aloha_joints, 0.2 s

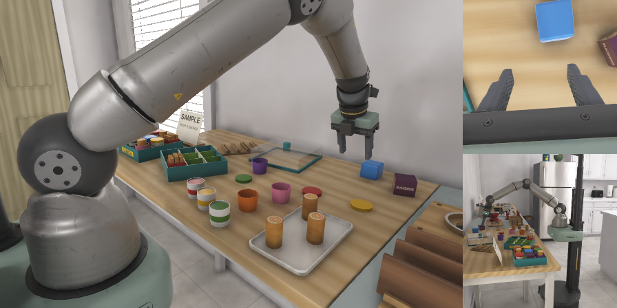R joints 28 51 36 77 -37 44 17, 730 -78 90, 32 0 -95, -2 -100 -1, 64. Torso joints 530. Base. Camera -39 -409 339, 63 71 -31, 74 -67 -1
[0.496, 0.883, 0.636, 1.338, -0.643, 0.775, 0.296, 0.58, 0.530, 0.000, 0.000, 0.000]

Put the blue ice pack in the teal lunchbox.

[0.459, 1.016, 0.647, 1.094, -0.640, 0.860, 0.166, 0.58, 0.530, 0.000, 0.000, 0.000]
